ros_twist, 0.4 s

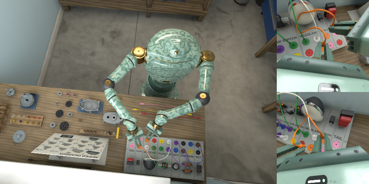R 700 -199 109, 63 33 -71, 47 -88 1, 11. L 648 -134 109, 60 -37 -71, -53 -85 0, 11. Base. Camera 800 -202 1477, -34 -2 -94, -7 100 1

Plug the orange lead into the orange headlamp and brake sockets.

right_twist: {linear: {x: 0.001, y: 0.001, z: -0.059}, angular: {x: 0.00, y: 0.00, z: 0.00}}
right_gripper: {position: 0.000}
left_twist: {linear: {x: -0.002, y: -0.001, z: -0.060}, angular: {x: 0.00, y: 0.00, z: 0.00}}
left_gripper: {position: 0.000}
cmd_vel: {linear: {x: 0.000, y: 0.000}, angular: {z: 0.000}}
